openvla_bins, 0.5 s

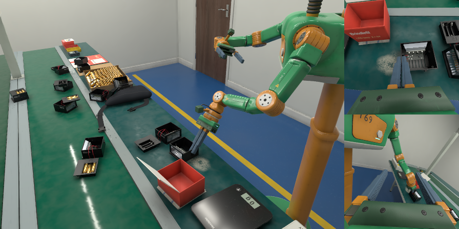R 268 -249 1096, 11 54 -83, -95 -19 -24, 80. L 83 140 975, -48 88 5, -61 -37 70, 2. Camera 640, -4 -87 -49

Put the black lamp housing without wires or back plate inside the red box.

128 128 128 128 128 128 255 125 83 92 130 128 128 9
